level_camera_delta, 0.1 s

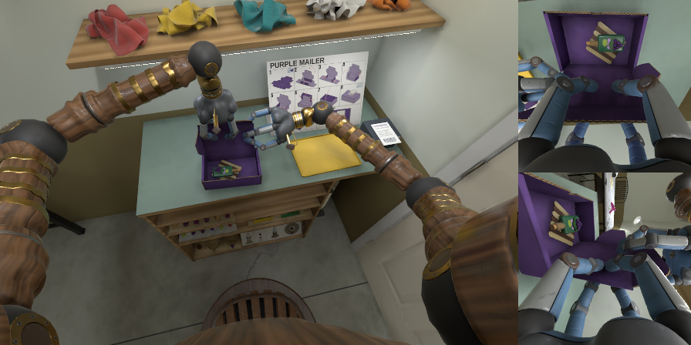R -49 640 573, -96 23 -15, -27 -68 68, 11, tips 0 -16 175, 16 -1 171, -2 14 174, -14 1 174. L -135 607 563, -1 99 10, -60 7 -80, 43, tips 0 32 178, 31 1 178, 0 -31 178, -33 0 178. Base. Head -7 57. Camera 1644, 0 84 54, 100 0 0

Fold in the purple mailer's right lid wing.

R500500500500500500489t499504498i498508499m503494496r508491494 L500485497514500502507t500504501i504500501m500497500r498500501 B500500500
